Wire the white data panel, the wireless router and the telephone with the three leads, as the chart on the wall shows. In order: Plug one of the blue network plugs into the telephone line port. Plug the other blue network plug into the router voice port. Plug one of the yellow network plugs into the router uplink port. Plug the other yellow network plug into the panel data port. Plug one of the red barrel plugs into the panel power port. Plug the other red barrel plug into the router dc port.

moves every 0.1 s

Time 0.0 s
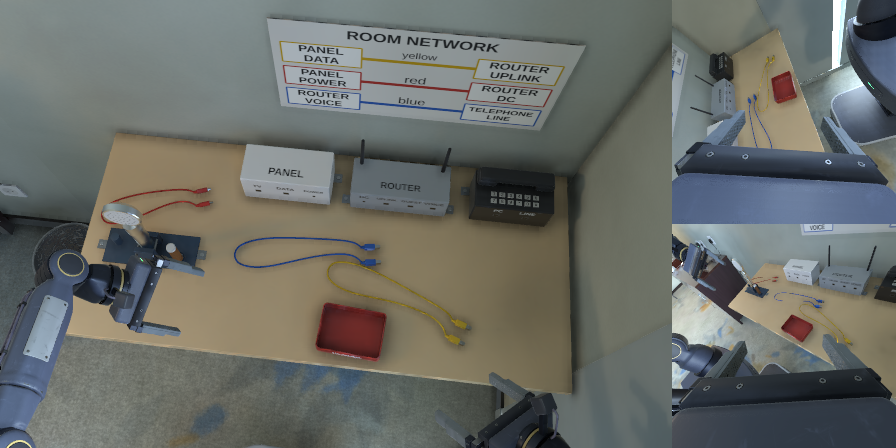C567 R553766287444560557581526553110e528720203 L433785332575566498461542418110e388722258

R500499499 L500499499
R500497499 L500497499
R500490499e500491500 L500490499e500491500
R499484499e500483500 L500483499e500483500
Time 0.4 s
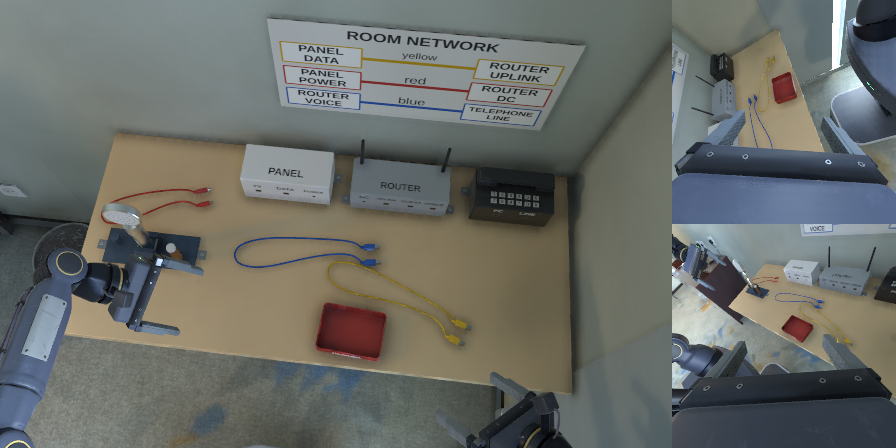C567 R554763287444560557581526553110e528719203 L433782332575566498461542418110e388721258

R499482499e500480500 L500482499e500480501
R500489499e500487500 L500489499e500487501
hold
R500499499
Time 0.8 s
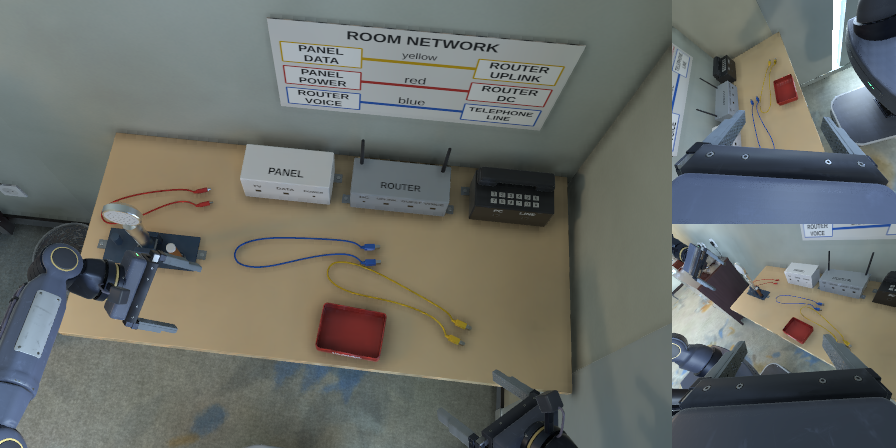C567 R554759287444560557581526553110e528713203 L434778332575566498461542418110e388715258

hold
hold
hold
B502501500
B509504500
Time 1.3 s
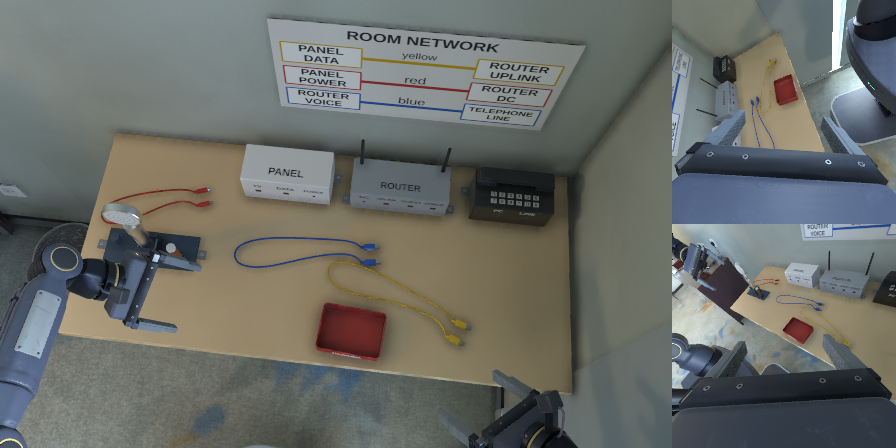C567 R553759287444560557581526553110e528714203 L433778332575566498461542418110e388715259

B521509500
B533515500
B543520500
L498501503 B551523500
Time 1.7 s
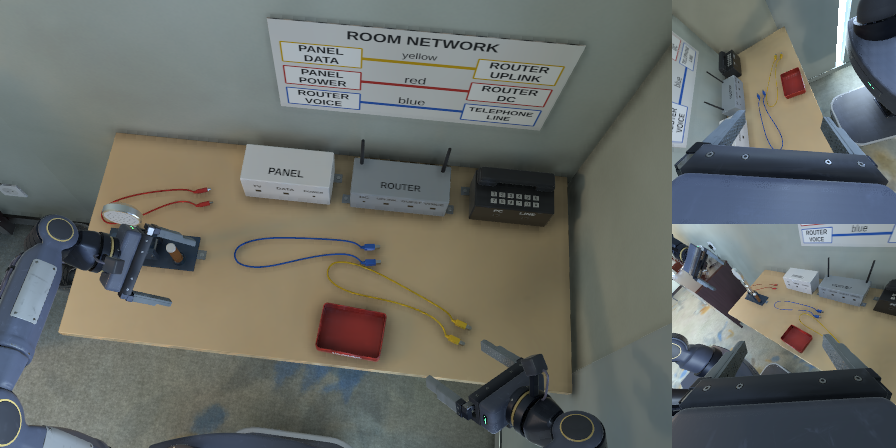C567 R549759302444560557581526553110e524714216 L429778347575566498461542418110e384715271

B557525499
B561527499
B561528500
B560527500
